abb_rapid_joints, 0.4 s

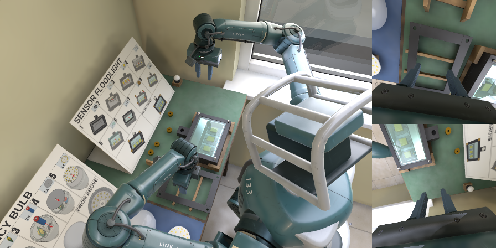R joints 110 55 -88 96 -76 107 -58, 452 -287 972, 0 0 -100, 98 21 0, 32. L joints 116 23 -111 123 -75 69 -75, 322 49 828, 0 0 -100, 21 -98 0, 62. Torso joints 243. Base. Camera 77 351 1721, 34 -46 -82, -84 -54 -5
T_ROB_R: MoveAbsJ [110.4,54.7,-87.9,96.2,-75.9,107.1,-58.1], vmax, fine, tool0;
T_ROB_R: g_MoveTo 32.5;
T_ROB_L: MoveAbsJ [115.7,22.6,-111.0,123.0,-75.0,69.1,-74.5], vmax, fine, tool0;
T_ROB_L: g_MoveTo 62.3;
Set_torso [242.8];
Set_base [0.0,0.0,0.0];

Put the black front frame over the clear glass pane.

T_ROB_L: MoveAbsJ [113.4,21.4,-113.2,123.8,-78.7,66.9,-71.1], vmax, fine, tool0;
T_ROB_L: g_MoveTo 68.9;
Set_base [-0.1,0.0,0.0];
